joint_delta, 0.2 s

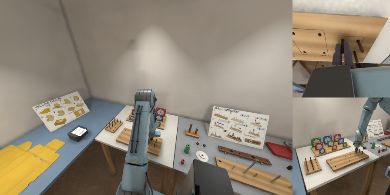R joints 77 48 -6 117 24 13 -36, 127 -462 63, 2 -9 -100, -96 -27 1, 6. Torso joints 584. Base. Camera -29 99 817, 30 -82 -50, -94 -34 0

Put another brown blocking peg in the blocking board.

R503507505499503492501494 B500500500
